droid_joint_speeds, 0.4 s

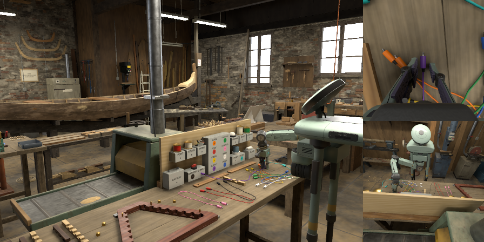R joints 87 109 -88 111 97 -92 123, 615 -278 23, -3 -23 -97, -99 15 0, 28. Torso joints 589. Base. Camera -392 1554 698, 71 -68 -16, -70 -72 -2

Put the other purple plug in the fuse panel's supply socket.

[0.00, 0.00, 0.00, 0.00, 0.00, 0.00, 0.00, 0.94, 0.000, 0.000, 0.000, 0.000]
